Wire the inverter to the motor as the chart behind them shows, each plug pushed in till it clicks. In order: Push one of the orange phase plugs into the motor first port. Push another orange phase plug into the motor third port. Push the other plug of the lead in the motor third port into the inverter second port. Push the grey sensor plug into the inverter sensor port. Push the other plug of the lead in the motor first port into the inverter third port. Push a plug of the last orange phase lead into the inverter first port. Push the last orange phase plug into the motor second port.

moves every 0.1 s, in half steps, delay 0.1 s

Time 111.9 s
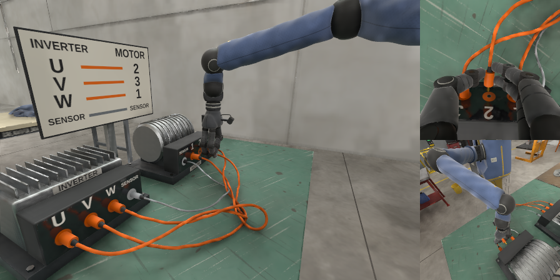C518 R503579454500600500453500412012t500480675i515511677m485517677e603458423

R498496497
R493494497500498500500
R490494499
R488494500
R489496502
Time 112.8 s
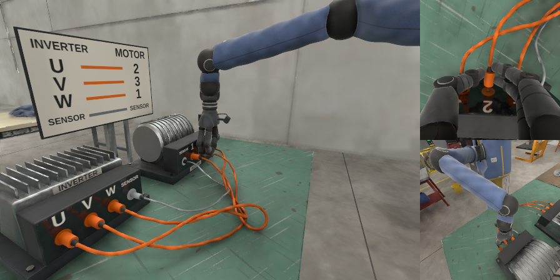C518 R500578455500600500454500411012t500480675i515511677m485517677e599458422

R489496502
R489496502
R489496502
R488494503
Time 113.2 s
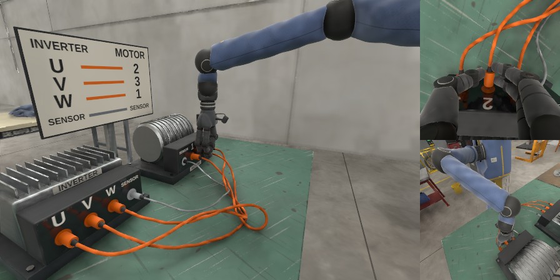C518 R498579456501600500454500411012t500480675i515511677m485517677e597459421

R488496503
R488496503
R488494503
R486494504
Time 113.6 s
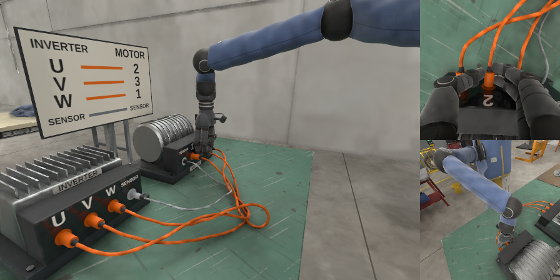C518 R496579457501600500454500411012t500480675i515511677m485518677e595459421

R484496505
R489496502
R498494497
R502496496
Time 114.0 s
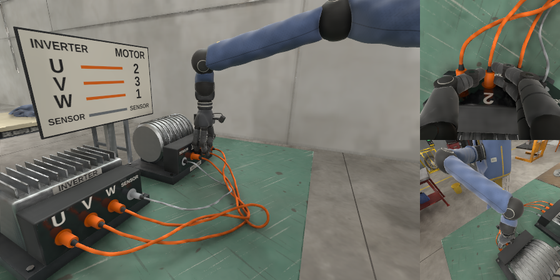C518 R495579457501600500454500411012t500480675i515511677m485518677e593460420

R504494495
R504494495
hold
hold
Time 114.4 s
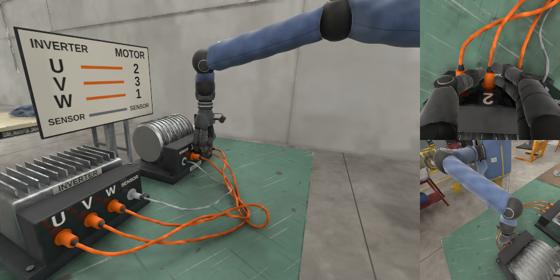C518 R495579457500600500454500411012t500480675i515511677m485517677e594459421

R503496493498500501500t500526488m500479491
Rt500516493i500490495m500488495
Rt500500499i500507499m500503499
Rt500489502i500518501m500512501
Rt500488502i500519501m500513501
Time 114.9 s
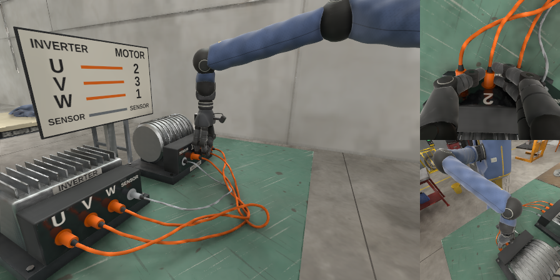C518 R496578457500600499454499411014t500479675i515513677m485518677e595460421

R501496497t500488501m500511501
Rt500496500i500505500m500504500
Ri500501500m500501500
hold
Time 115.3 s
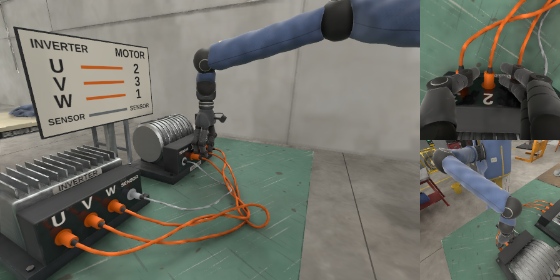C518 R496578457500600499454499411042t500467676i515531678m485531678e595460421

Rt500501500
R502492496
R507472493
R517446489503500501500
R537424479509500506500
